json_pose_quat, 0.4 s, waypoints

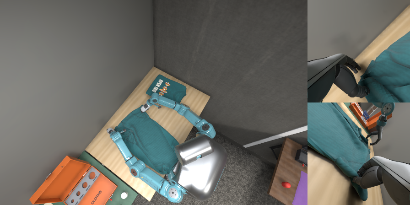R 674 -188 28, 19 -8 -98, 39 92 0, 0, tips 19 46 123, 19 61 123, 4 49 126. L 774 147 35, 0 0 -100, -100 5 0, 55, tips 15 -12 124, 21 -82 125, 4 -82 125. Base. Camera 279 205 1385, 25 -34 -91, -83 -55 -2
{"right": {"position": [0.674, -0.188, 0.028], "rotation": [0.103, 0.200, 0.974, -0.019], "gripper": 0.000, "thumb": [0.019, 0.046, 0.123], "index": [0.019, 0.061, 0.123], "middle": [0.004, 0.049, 0.126]}, "left": {"position": [0.774, 0.147, 0.035], "rotation": [0.001, 0.690, -0.724, 0.001], "gripper": 0.055, "thumb": [0.015, -0.012, 0.124], "index": [0.021, -0.082, 0.125], "middle": [0.004, -0.082, 0.125]}, "base": [0.000, 0.000, 0.000]}

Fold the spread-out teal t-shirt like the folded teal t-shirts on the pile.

{"right": {"rotation": [0.101, 0.201, 0.974, -0.024], "thumb": [0.021, 0.081, 0.101], "index": [0.020, 0.042, 0.115], "middle": [0.005, 0.032, 0.116]}, "left": {"position": [0.775, 0.147, 0.019], "rotation": [0.000, 0.690, -0.724, 0.001], "gripper": 0.056, "thumb": [0.016, -0.013, 0.124], "middle": [0.004, -0.083, 0.125]}, "base": [0.000, 0.001, 0.000]}
